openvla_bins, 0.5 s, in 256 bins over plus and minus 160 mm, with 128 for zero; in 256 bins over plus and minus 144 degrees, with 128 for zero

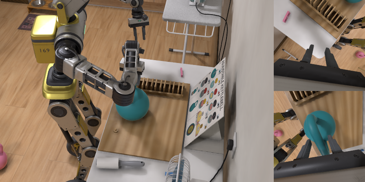R -23 -48 1832, 0 72 69, 95 21 -22, 52. L 18 -304 2148, 9 92 38, -97 18 -19, 36. Base. Camera 2204, 0 -72 -69

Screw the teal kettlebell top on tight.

133 113 74 128 129 126 120 128 128 128 128 128 128 83 128 128 128
